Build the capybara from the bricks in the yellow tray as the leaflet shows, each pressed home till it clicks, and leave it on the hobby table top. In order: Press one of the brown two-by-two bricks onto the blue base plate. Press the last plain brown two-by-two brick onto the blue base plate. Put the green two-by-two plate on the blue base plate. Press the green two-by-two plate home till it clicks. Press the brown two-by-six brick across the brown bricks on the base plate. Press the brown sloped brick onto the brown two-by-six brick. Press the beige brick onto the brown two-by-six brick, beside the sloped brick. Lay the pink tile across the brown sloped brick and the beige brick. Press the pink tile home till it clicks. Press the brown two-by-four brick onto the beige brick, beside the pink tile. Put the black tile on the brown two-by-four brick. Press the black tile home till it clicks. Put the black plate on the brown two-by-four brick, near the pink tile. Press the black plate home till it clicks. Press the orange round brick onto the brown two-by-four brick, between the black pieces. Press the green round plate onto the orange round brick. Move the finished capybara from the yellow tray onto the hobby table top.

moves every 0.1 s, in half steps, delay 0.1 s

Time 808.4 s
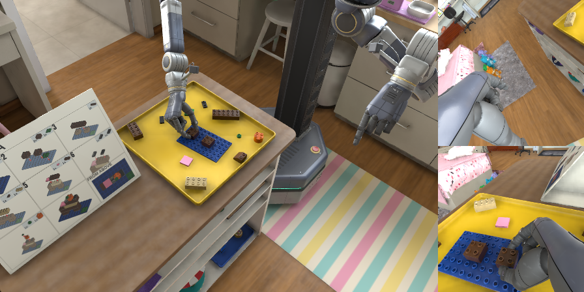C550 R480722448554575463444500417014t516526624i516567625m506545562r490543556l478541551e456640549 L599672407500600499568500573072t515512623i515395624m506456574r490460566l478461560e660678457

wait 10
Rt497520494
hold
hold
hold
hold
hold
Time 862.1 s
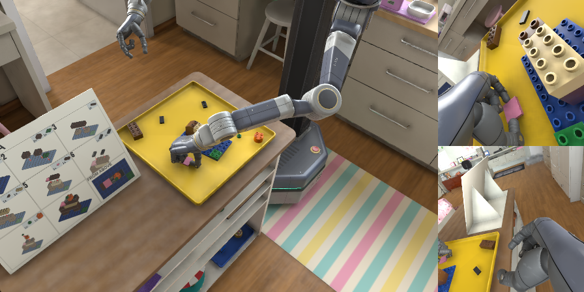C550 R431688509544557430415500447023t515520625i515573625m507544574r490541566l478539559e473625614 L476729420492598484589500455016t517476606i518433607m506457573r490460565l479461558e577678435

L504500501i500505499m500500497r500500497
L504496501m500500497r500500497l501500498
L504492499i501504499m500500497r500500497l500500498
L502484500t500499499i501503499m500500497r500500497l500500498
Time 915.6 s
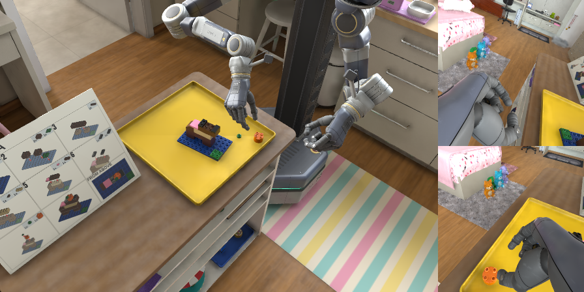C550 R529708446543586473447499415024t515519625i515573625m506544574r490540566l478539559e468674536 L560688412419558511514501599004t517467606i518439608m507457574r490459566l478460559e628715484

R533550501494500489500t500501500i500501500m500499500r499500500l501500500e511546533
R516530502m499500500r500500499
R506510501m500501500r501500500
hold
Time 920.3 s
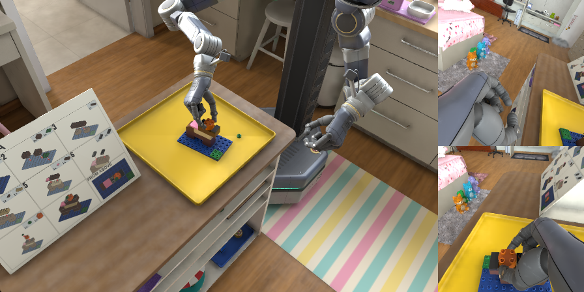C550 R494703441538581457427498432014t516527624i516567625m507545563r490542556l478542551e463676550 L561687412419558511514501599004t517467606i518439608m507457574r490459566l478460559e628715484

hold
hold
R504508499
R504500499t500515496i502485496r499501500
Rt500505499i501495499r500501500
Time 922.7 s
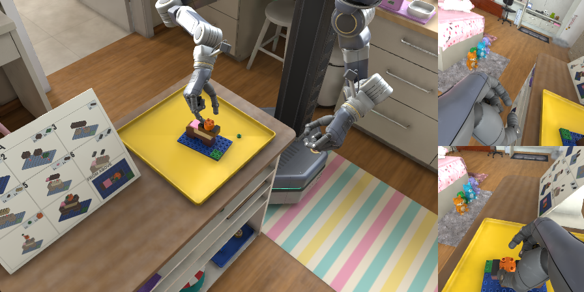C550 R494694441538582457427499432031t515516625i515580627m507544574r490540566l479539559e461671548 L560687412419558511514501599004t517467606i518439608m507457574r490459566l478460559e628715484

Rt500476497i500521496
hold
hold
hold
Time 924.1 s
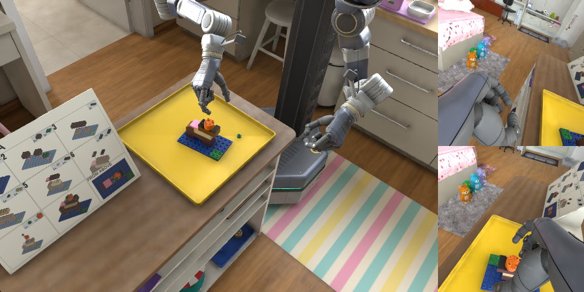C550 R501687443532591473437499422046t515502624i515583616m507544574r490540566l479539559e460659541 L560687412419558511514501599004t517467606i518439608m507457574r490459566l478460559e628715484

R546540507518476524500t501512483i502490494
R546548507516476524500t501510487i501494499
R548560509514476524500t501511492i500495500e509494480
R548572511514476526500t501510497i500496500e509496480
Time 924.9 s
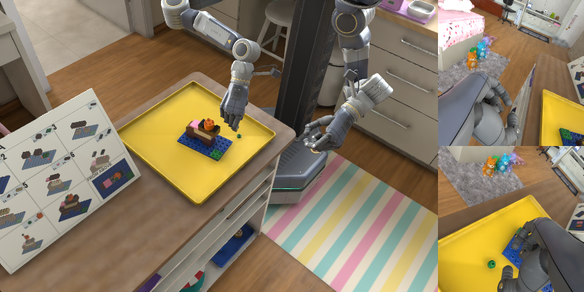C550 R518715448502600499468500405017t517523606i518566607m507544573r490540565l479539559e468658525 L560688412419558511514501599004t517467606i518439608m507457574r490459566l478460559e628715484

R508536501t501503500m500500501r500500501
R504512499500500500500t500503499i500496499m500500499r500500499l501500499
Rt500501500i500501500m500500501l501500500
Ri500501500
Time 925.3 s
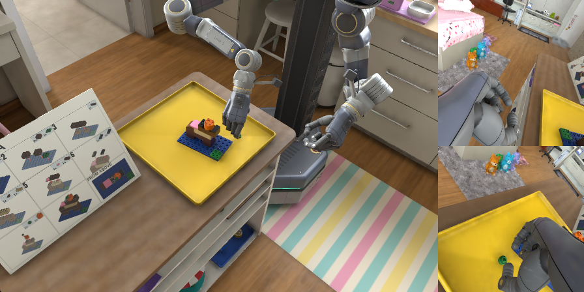C550 R519722448500600499469499405012t517527606i518565607m506544573r490540566l479539559e470662524 L560687412419558511514501599004t517467606i518439608m507457574r490459566l478460559e628715484

Rm500500501
hold
R500510500
R500530500
R502538500502498500500
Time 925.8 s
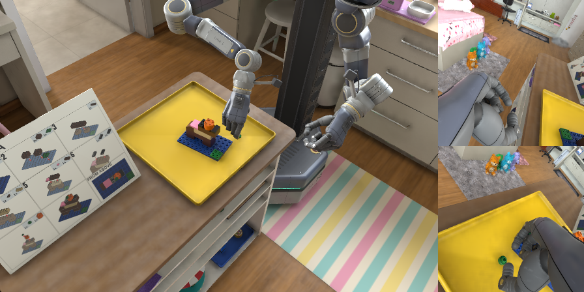C550 R519723448500600499469499405013t517527606i517567607m506544575r490540566l479539560e470663525 L560687412419558511514501599004t517467606i518439608m507457574r490459566l478460559e628715484

R504528499
R502516498
R502508500
hold
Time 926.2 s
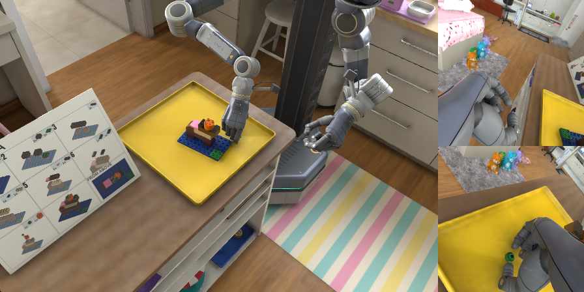C550 R519729448500600500470500405013t517527606i517567607m506544575r490540566l479539560e471666525 L560687412419558511514501599004t517467606i518439608m507457574r490459566l478460559e628715484

hold
Rt500505500i500495500
hold
hold
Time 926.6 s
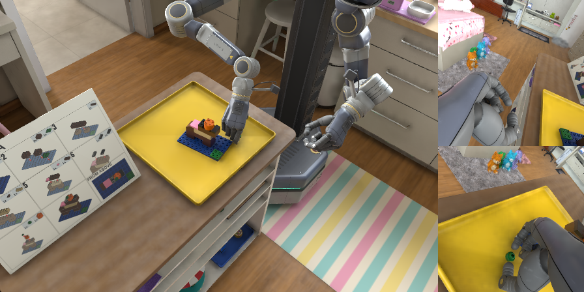C550 R519729449500600500470500405010t517529607i518565608m506543574r490540566l479539560e471666525 L560687412419558511514501599004t517467606i518439608m507457574r490459566l478460559e628715484

Rt500502500i500495500
hold
Rt500502500i500495500
Rt500499500i500499500
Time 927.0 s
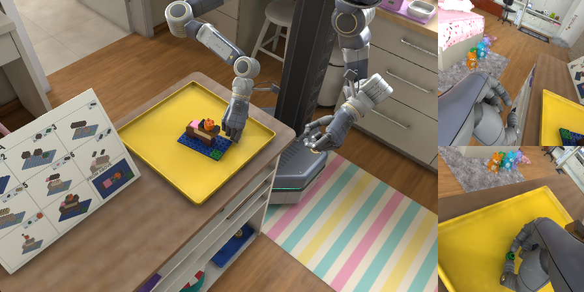C550 R519729448500600500470500405005t517531607i518560608m506543574r490540566l479539560e471666525 L560687412419558511514501599004t517467606i518439608m507457574r490459566l478460559e628715484

Rt500501499i500498499m500500499l500500499
Rt501503497i501496497m500500497r500500497l500500497
Rt501504498
R502500500t501504498i501495498m500500497r500500497l501500497
R502496498t500503499m500500497r500500497l501501497
R502492498m500500497
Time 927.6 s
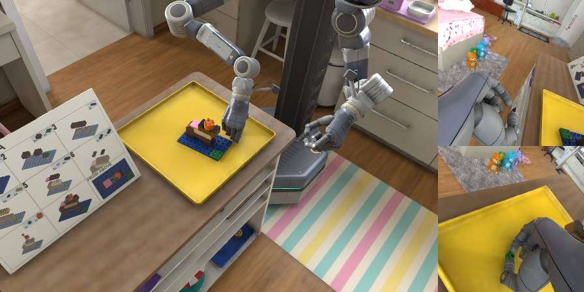C550 R519729449500600500470500405003t518533606i518559607m506543571r490540563l479539557e471666525 L560687412419558511514501599004t517467606i518439608m507457574r490459566l478460559e628715484

R502490500t500504498m500500497r500500497l500500498
R502476500m500500497r500500497l500500498e485480510
R502454500e483468509
R498432498500498502500m500500497r500501498l500501498e480462513
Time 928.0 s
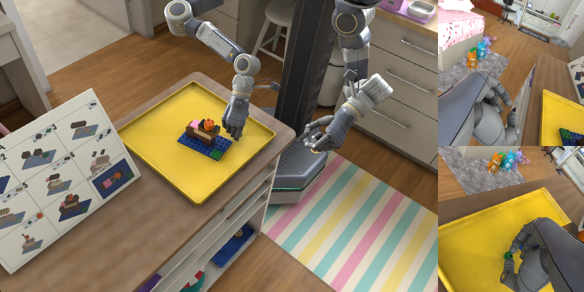C550 R519724448500600500470500405003t518533606i518559608m506544567r491540559l479540553e470662525 L560688412419558511514501599004t517467606i518439608m507457574r490459566l478460559e628715484

R489416496500494502500e475452520
R474414490500486500500e467446533
R457426484500474500500m500501498r499501499l500501499
R444444480500468500500
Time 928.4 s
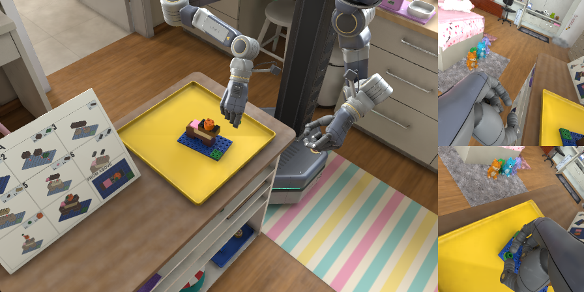C550 R516708447500600500476500403003t518533606i518559608m506544564r491540557l479540552e467654526 L560688412419558511514501599004t517467606i518439608m507457574r490459566l478460559e628715484

R440462479500466500500
R440478479500464500500i501495498r500502499
R440488479498464500500
R442500480498468500500e487514532
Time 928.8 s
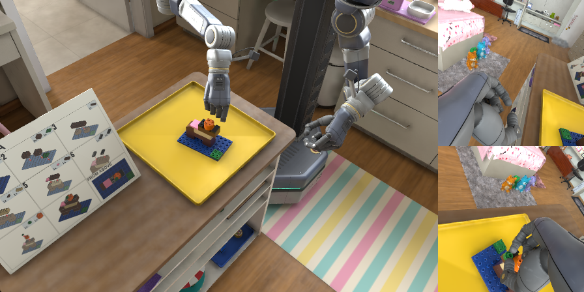C550 R501698442500600500505500400003t518533606i519559608m506545563r490542556l478541551e462651535 L560687412419558511514501599004t517467606i518439608m507457574r490459566l478460559e628715484

R449512481498470500500e491516524
R464514487498478500500
hold
hold
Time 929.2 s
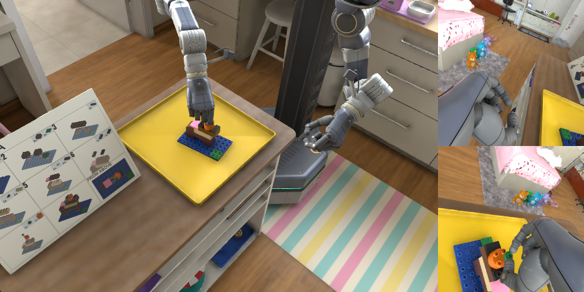C550 R491699439501600499522499403003t518533606i519559608m506545563r490543556l478541551e461653537 L560688412419558511514501599004t517467606i518439608m507457574r490459566l478460559e628715484

R504502499
hold
R502506500
R500510500496500503500
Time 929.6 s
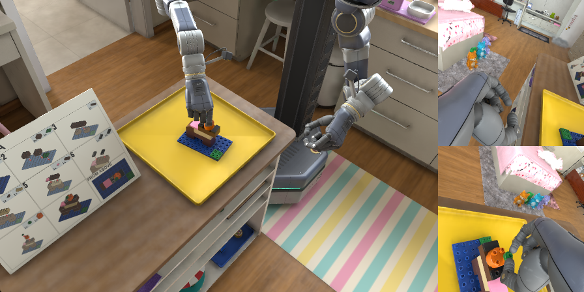C550 R491700439500600498523498403003t518533606i519559608m506545563r490543556l478541551e461653537 L560687412419558511514501599004t517467606i518439608m507457574r490459566l478460559e628715484

R498510500494500503500
R502508500
R502506500
hold
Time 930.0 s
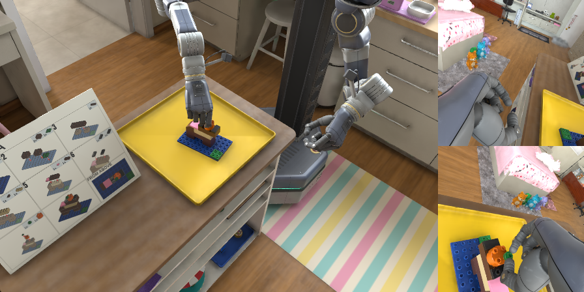C550 R491701439499600496523496403003t518533606i519559608m506545563r490543556l478541551e461655538 L560687412419558511514501599004t517467606i518439608m507457574r490459566l478460559e628715484

R502502500
hold
hold
R502504500
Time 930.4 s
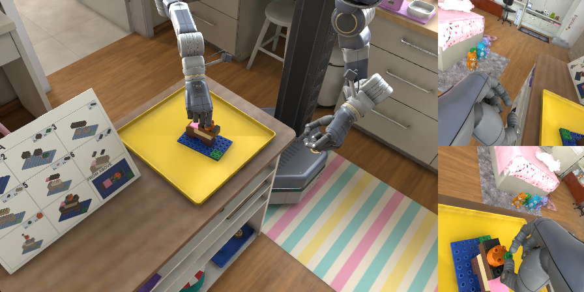C550 R491701439499600496523496403003t518533606i519559608m506545563r490543556l478541551e461655538 L560687412419558511514501599004t517467606i518439608m507457574r490459566l478460559e628715484

R502506500
R502508500
R504512499
R504512499
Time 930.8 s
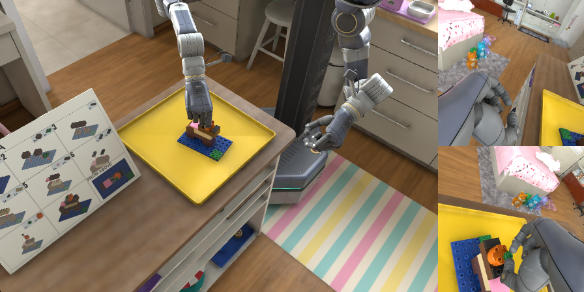C550 R491702439499600496523496403003t518533606i519559608m506545563r490543556l478541551e461655538 L560687412419558511514501599004t517467606i518439608m507457574r490459566l478460559e628715484

R502510500
Rt500503499i501494497l500501500
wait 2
R502506500
R502502500t499502499i500496498
R502500502t500501500i500499500
Rt500499500i500501500
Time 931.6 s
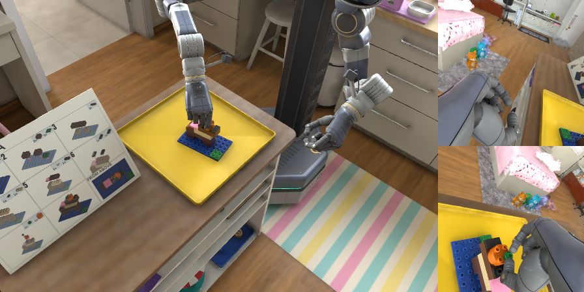C550 R491702439499600496523496403003t518533606i518559608m506545563r490543556l478542551e461656538 L560688412419558511514501599004t517467606i518439608m507457574r490459566l478460559e628715484

Rt500497500i500502500
R504502499t500496501i500504500
Rt500495500i499507500m500499503r500499502l500499502
Rm500499507r500499504l500499503
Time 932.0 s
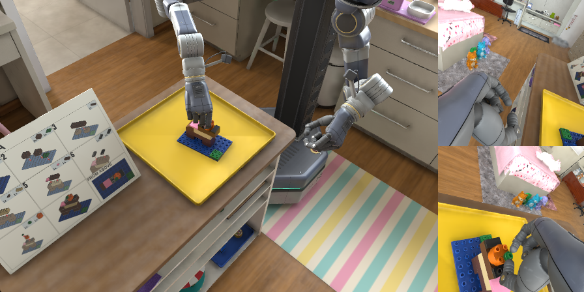C550 R491702439499600496523496403008t518530607i518562608m506545563r490543556l478542551e461656538 L560687412419558511514501599004t517467606i518439608m507457574r490459566l478460559e628715484

Rm500499508r500497505l501498505
R502496500m500500506r500499506l500499503
R502472500m500500504l501498504
R502450500t499500500m500500503r500500504
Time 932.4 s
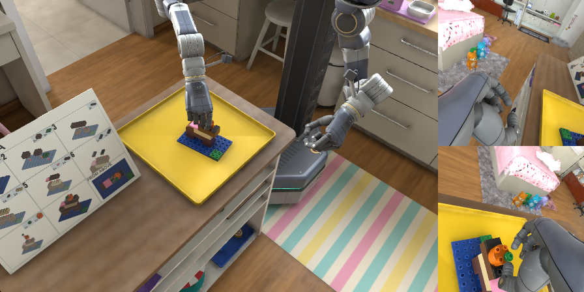C550 R491702439499600496523496403012t518527606i517566608m506543571r490540561l478540555e461655538 L560687412419558511514501599004t517467606i518439608m507457574r490459566l478460559e628715484

R504450499l501499503e492472511
R504464499r500500502e492476513
R504482499
hold
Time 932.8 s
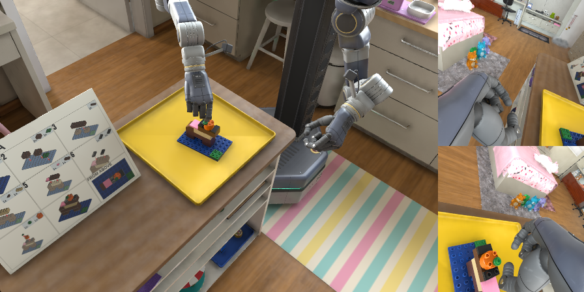C550 R491692439499600496523496403012t517527606i517566608m506543574r490540565l479539559e460650537 L560687412419558511514501599004t517467606i518439608m507457574r490459566l478460559e628715484

hold
R502502500
R500502502
R499502504 B501502500
R499502506 B501504500
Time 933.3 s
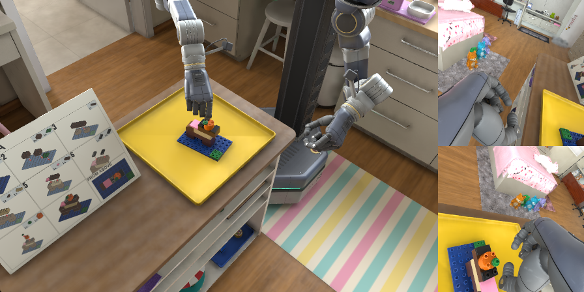C550 R490691439499600496523496403012t517527606i517566608m506543574r490541566l479539559e460649537 L560687412419558511514501599004t517467606i518439608m507457574r490459566l478460559e628715484

R497502509 B501506500
R496500513 B502507500
R494500517 B502508501
R489502520 B502509501
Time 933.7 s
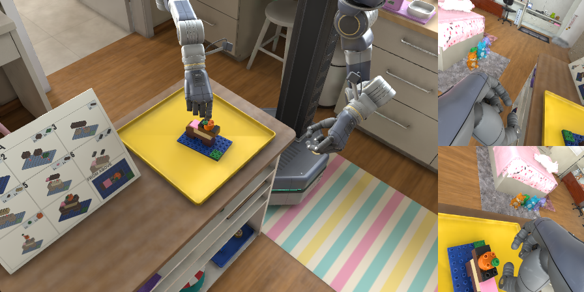C550 R491691438499600496523496403012t517527606i517566608m506543574r490541566l479539559e461650538 L563688409419557511514500599004t517467606i518439608m507457574r490459566l478460559e630715481

R486502524 B503509500
R484502525 B503508500
R481504523 B503508500
R486502526 B503509500
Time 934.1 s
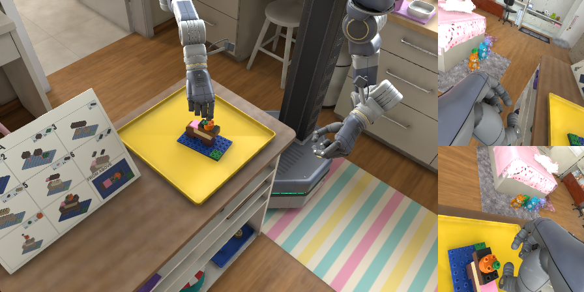C550 R491691438499600496523496403012t517527606i517566608m506543574r490541566l479539559e462652539 L565688405419558511514501599004t517467606i518439608m507457574r490459566l478460559e633715477

R486500526 B504511500
R486500526e494496525 B504513500
R486502526e494494525 B504515500
R484502529e494500529 B504515500
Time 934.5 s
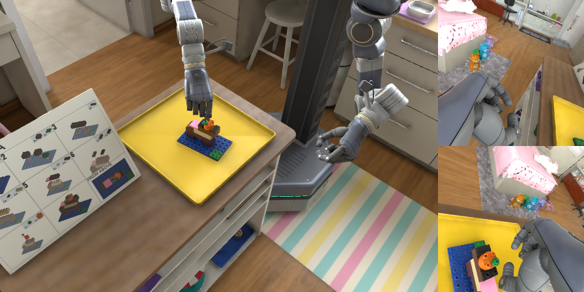C550 R491691439499600496523496403012t517527606i517566608m506543574r490541566l479539559e463652540 L568688401419558511514501599004t517467606i518439608m507457574r490459566l478460559e635715473

R484500531e496504527 B504516500
R482500531e496498527 B504516501
R484502529e496500529 B504516501
R484502529e497500531 B504515500
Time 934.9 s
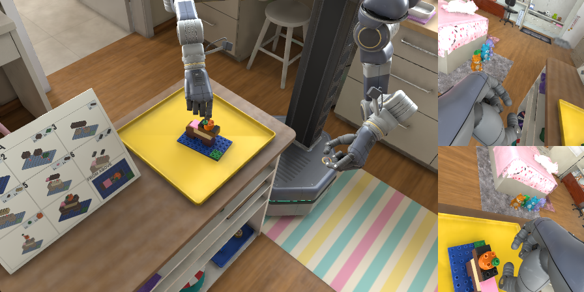C550 R491691439499600496523496403012t517527606i517566608m506543574r490541566l479539559e466653541 L572688394419558511514501599004t517467606i518439608m507457574r490459566l478460559e640715466

R484502529 B504515500
R484502529 B504515500
R484502527 B504515500
R486502526 B504514500
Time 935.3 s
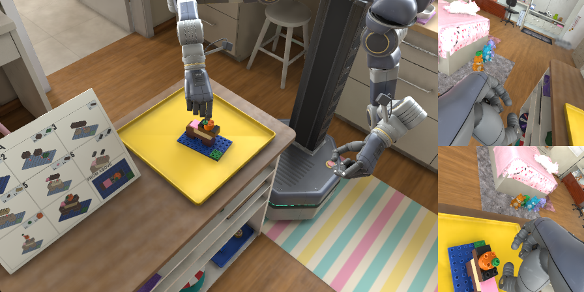C550 R491691439499600496523496403012t517527606i517566608m506543574r490541566l479539559e469654541 L576688388419558511514501599004t517467606i518439608m507457574r490459566l478460559e643715461

R487500524 B504513501
R487500524 B503512501
R489502522 B503511500
R491502520 B502510500
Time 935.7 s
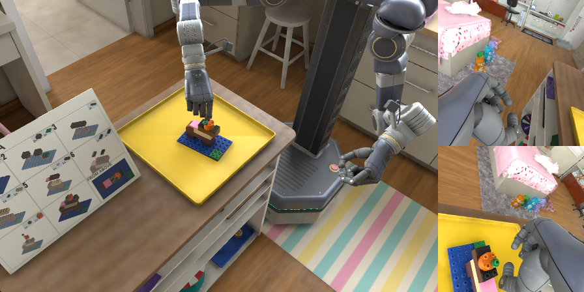C550 R491691439499600496523496403012t517527606i517566608m506543574r490541566l479539559e473656541 L579688383419558511513501599004t517467606i518439608m507457574r490459566l478460559e646715455

R490500516e500492512 B502509500
R492500513 B502507500
R494502513 B502506500
R496502511 B501505500
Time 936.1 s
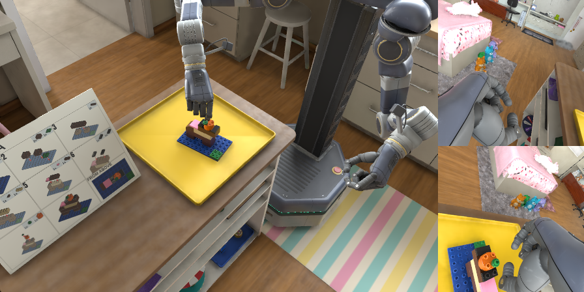C550 R491691439499600496523496403012t517527606i517566608m506543574r490541566l479539559e475655541 L581688380419557511513501599004t517467606i518439608m507457574r490459566l478460559e648715453

R497500509 B501503500
B501502500
hold
hold
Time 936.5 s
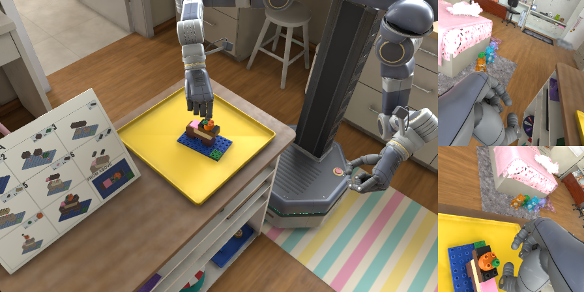C550 R491691439499600496523496403012t517527606i517566608m506543574r490541566l479539559e476656541 L582688378419558511513501599004t517467606i518439608m507457574r490459566l478460559e649715451

R500502502
R500502502
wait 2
Rt500500501i499501501
Rt501495507i498507509
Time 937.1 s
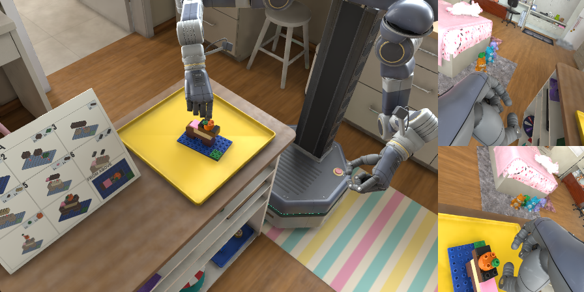C550 R491691438499600496523496403012t517527606i517566608m506543574r490541566l479539559e476656541 L582688378419558511513501599004t517467606i518439608m507457574r490459566l478460559e649715451

Rt501483516i497520516
Rt499470516i498532514
Rt499470509i500527506
Rt498478501
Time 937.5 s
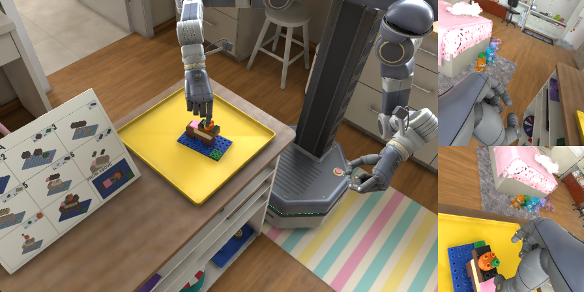C550 R491691439499600496523496403049t517504624i514595625m506543574r490541566l479539559e476656541 L582688378419558511513501599004t517467606i518439608m507457574r490459566l478460559e649715451

Rt498489499i501507499
hold
Rt499498500
hold
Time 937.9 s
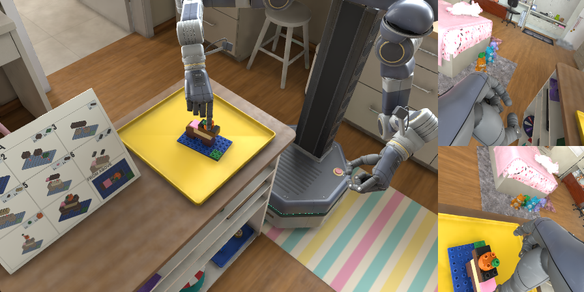C550 R491691439499600496523496403072t515488623i515606624m506543574r490541566l479539559e476656541 L582688378419558511513501599004t517467606i518439608m507457574r490459566l478460559e649715451

hold
hold
R499498504502510490500t500506502i500490502
R497494505505520479500t500513502i500482502
R495498507504526475500t500513501
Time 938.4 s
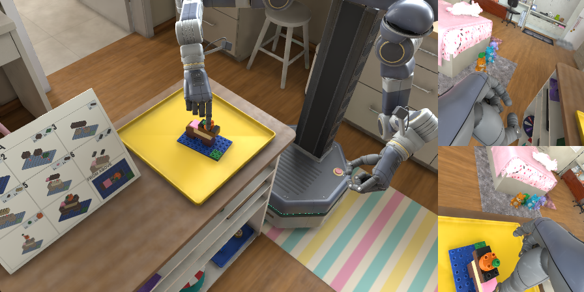C550 R491691439505600497518496402066t515491624i515600625m506543574r490541566l479539559e476656541 L582688378419558511513501599004t517467606i518439608m507457574r490459566l478460559e649715451

R497504507504526473500t500510500i500489500
R497506507502526473500i500489500
R495508507500526474500i499489500
R495510507498524474500t500502498i500491500e505510519
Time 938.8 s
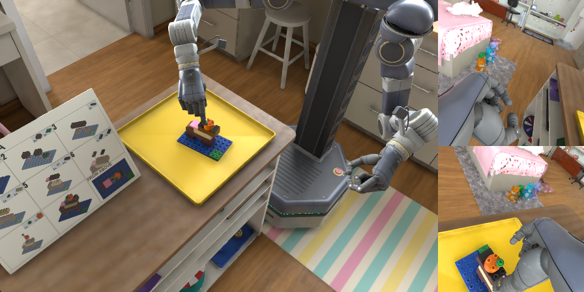C550 R490691440524597497498497400043t515504626i515582626m506543574r490541566l479539559e476659543 L582688378419558511513501599004t517467606i518439608m507457574r490459566l478460559e649715451

R497510507498524474500t500508500e507516517
R497510509498526474500t500511500e509522521
R497512509496526474500t500511500e512524525
R498514510494524475500t500498500i500498500e514526526
